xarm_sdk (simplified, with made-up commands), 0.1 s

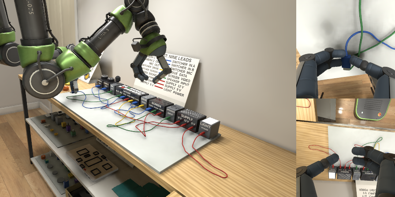R 372 -371 277, -1 1 -100, -18 98 1, 25, tips 0 -22 130, 12 20 131, -12 21 131. L 433 282 46, 8 3 -100, -31 -95 -5, 9, tips 0 16 126, 12 -8 129, -12 -13 130. Base. Camera -99 -831 447, 68 66 -33, 71 -70 7
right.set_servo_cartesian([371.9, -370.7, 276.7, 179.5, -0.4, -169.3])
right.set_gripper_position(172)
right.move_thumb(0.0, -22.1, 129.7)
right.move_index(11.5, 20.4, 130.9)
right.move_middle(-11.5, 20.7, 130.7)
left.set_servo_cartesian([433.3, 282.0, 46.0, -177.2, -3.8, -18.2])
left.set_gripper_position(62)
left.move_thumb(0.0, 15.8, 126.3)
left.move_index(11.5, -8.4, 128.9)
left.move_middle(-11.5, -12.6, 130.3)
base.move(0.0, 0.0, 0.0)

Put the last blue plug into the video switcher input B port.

right.set_servo_cartesian([372.1, -370.6, 276.5, 179.4, -0.4, -169.3])
right.set_gripper_position(171)
right.move_thumb(0.0, -21.8, 129.6)
right.move_index(11.5, 20.3, 131.0)
right.move_middle(-11.5, 20.8, 130.6)
left.set_servo_cartesian([433.4, 282.2, 54.9, -176.7, -4.5, -17.5])
left.set_gripper_position(0)
left.move_thumb(0.0, 2.6, 118.7)
left.move_index(11.5, 1.0, 123.7)
left.move_middle(-11.5, 0.8, 122.7)
base.move(-0.1, 0.0, 0.0)
